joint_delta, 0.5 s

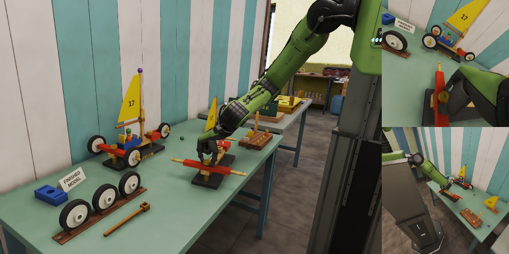R joints -23 37 113 -96 106, 279 -428 98, 0 2 -100, -6 -100 -2, 21, tips 15 22 124, 15 71 125, 7 43 74, -10 40 66. Torso joints 799. Base. Camera 915 113 493, -68 -67 -31, -71 70 3

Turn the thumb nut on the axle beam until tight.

R451531520588438499t500500501i500500501m500500501r500500501 B500500500
